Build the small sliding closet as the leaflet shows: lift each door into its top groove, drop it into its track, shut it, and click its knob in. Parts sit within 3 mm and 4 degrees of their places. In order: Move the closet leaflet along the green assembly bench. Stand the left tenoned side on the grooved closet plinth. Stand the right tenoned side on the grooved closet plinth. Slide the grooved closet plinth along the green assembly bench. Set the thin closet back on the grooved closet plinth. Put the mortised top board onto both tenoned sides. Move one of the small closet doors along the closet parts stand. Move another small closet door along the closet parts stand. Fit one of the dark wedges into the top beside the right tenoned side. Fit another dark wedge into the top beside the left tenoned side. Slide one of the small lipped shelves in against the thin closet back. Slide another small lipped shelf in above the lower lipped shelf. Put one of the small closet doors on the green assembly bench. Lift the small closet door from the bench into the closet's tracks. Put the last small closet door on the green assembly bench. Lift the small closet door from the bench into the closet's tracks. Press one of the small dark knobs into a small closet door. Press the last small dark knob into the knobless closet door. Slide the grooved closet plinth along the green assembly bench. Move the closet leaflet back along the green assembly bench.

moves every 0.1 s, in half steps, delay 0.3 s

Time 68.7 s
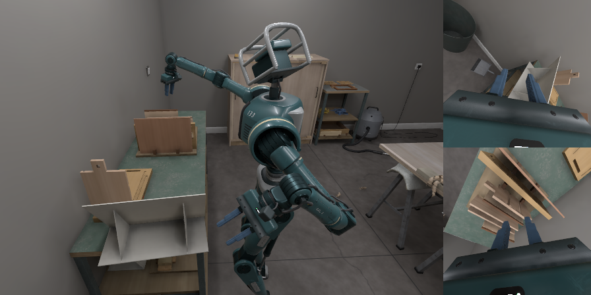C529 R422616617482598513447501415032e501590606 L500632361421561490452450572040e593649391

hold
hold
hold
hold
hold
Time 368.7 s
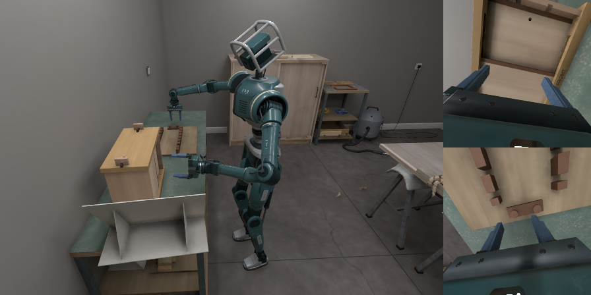C529 R411692692500600501400501491056e484623687 L439676506400498507498600499110e550654457

R500500500500500500497
hold
R500500500500500500497
hold
R500500500500500500497
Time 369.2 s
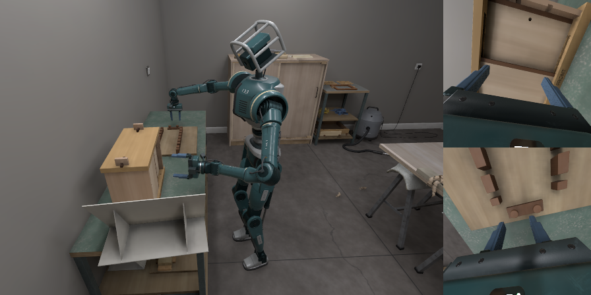C529 R411692692500600501400501491050e484623687 L439676506400498507498600499110e550654457

hold
R500502500500500500496
R505518498
R511536496501498498500
R508548497
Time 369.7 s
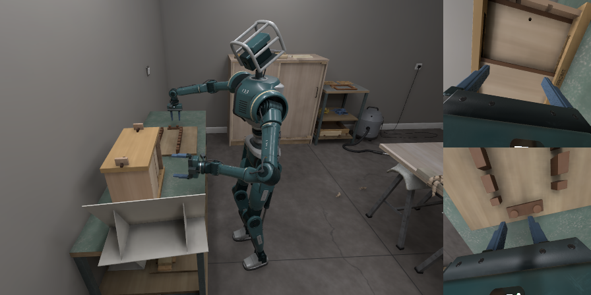C529 R411692692500600501400501491044e484623687 L439676506400498507498600499110e550654457

R503554499
R500544500
R500530500
R500516500
hold
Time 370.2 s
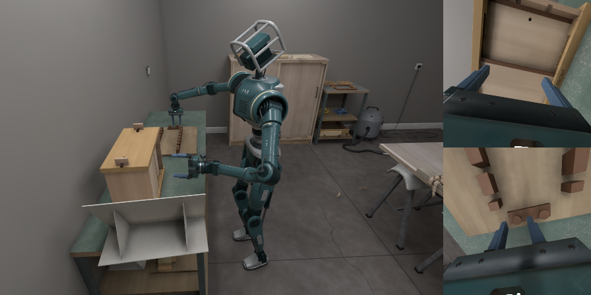C529 R412702692501600501400501490040e484627686 L439676506400498507498600499110e550654457

hold
R500498500500500500460
hold
hold
hold
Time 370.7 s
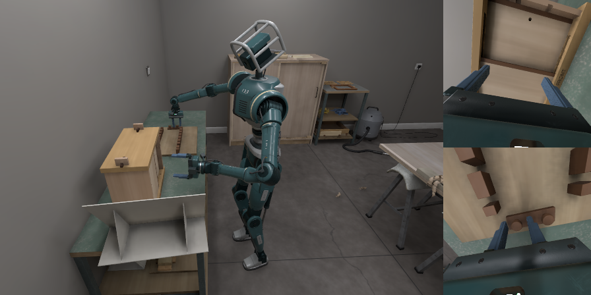C529 R412706692501600501400501490040e483629684 L439676506400498507498600499110e550654457

hold
hold
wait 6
R500482500
R500460500
R501440498
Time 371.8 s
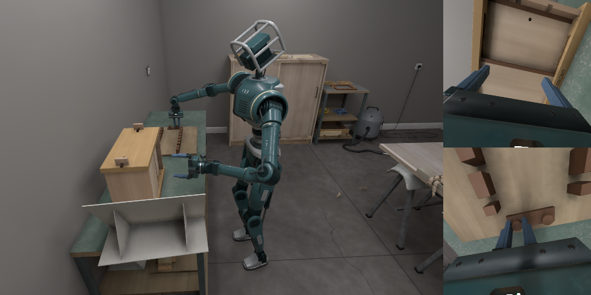C529 R412706692501600501400501490020e483629684 L439676506400498507498600499110e550654457

R501430498
R500450500
R500478500
R500494500
hold
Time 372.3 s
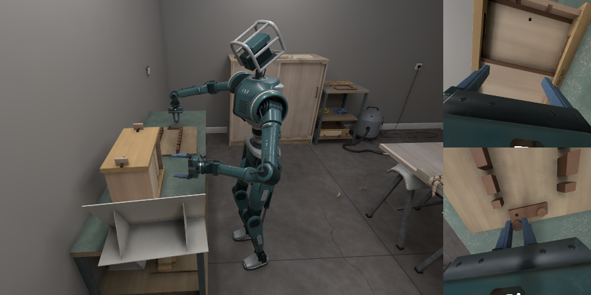C529 R412694692501600502400501491020e485624688 L439676506400498507498600499110e550654457

hold
hold
hold
R498504495
R497506488499500502500
R496510480500498504500
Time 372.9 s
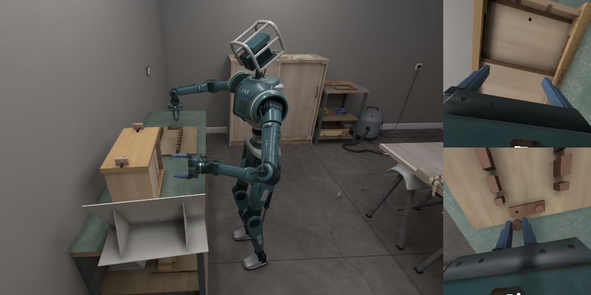C529 R412691692501600501400501491020e485623688 L439676506400498507498600499110e550654457

R496514471499496506500
R494518462498496510500
R491520452499496513500
R489522442499494517500
R485522427497494521500
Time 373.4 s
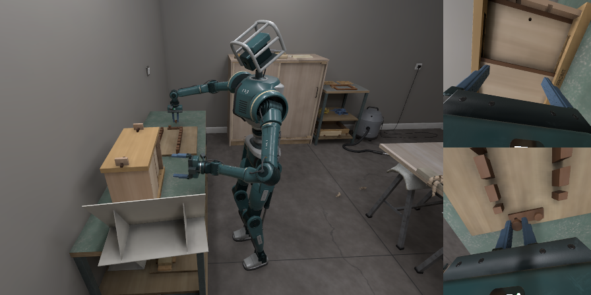C529 R411694686497600501401497488020e486624689 L439676506400498507498600499110e550654457

R480520416497496525500
R476516400497496530500
R475508393496500533500
R476500396495504535500
R479494402496506533500
